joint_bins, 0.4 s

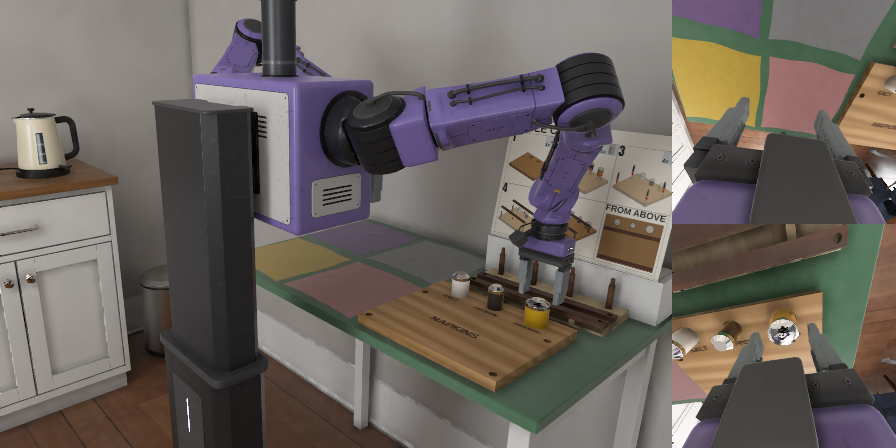R joints 120 53 28 105 -65 -59 54, 467 -325 93, 1 0 -100, 2 -100 0, 65. L joints 133 40 41 122 -51 -70 82, 418 171 212, 0 0 -100, 1 -100 0, 94. Torso joints 825. Base. Camera -561 -871 567, 62 72 -29, 76 -65 1

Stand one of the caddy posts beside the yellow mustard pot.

122 125 138 102 133 132 109 152 128 128 128 128 128 128 128 255 128 128 128 128
